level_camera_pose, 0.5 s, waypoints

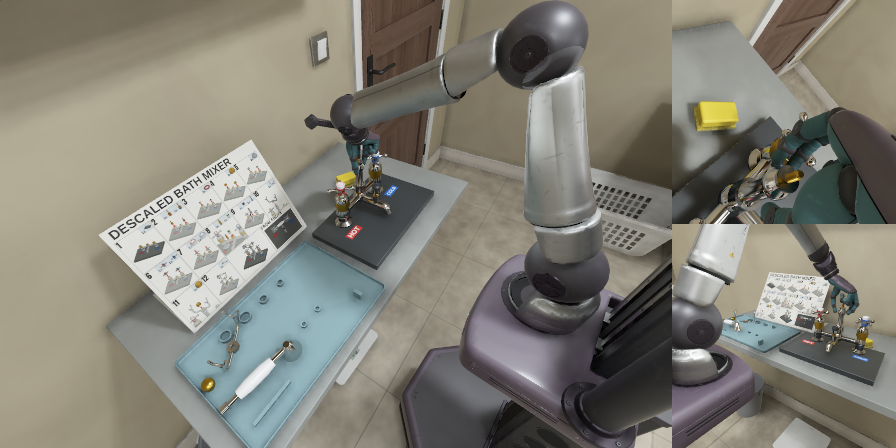R 20 511 742, 0 100 0, 31 0 95, 34, tips 14 23 124, 24 72 125, 6 72 125, -10 41 59, -21 39 54. Base. Camera 1504, -6 71 71, 100 9 0
R505628435500600500531500595034t500500500i500500500m500500500r500500500l500500500 B500500500

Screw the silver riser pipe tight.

R505628435500600500470500595033r500499506l500500505
